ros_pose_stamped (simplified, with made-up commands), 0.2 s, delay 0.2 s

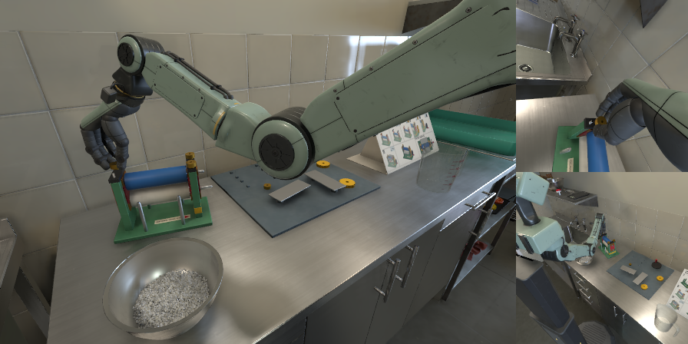R 823 155 205, 0 0 -100, 92 40 0, 17, tips 19 39 148, 28 75 150, 5 75 149, -16 71 146. Base. Camera 209 378 448, 55 -71 -45, -79 -61 -2
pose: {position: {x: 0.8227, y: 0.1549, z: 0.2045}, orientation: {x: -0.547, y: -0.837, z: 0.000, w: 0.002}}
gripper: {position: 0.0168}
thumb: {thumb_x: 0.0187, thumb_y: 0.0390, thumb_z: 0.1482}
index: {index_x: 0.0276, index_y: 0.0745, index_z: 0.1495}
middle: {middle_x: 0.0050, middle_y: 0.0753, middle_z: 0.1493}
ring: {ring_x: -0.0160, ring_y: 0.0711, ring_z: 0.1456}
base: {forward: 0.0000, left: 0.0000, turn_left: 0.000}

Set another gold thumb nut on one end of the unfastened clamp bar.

pose: {position: {x: 0.8146, y: 0.1668, z: 0.2022}, orientation: {x: -0.545, y: -0.839, z: -0.003, w: -0.008}}
gripper: {position: 0.0018}
thumb: {thumb_x: 0.0202, thumb_y: 0.0531, thumb_z: 0.1439}
index: {index_x: 0.0263, index_y: 0.0657, index_z: 0.1465}
middle: {middle_x: 0.0055, middle_y: 0.0688, middle_z: 0.1467}
ring: {ring_x: -0.0160, ring_y: 0.0714, ring_z: 0.1456}
base: {forward: 0.0001, left: 0.0000, turn_left: 0.000}
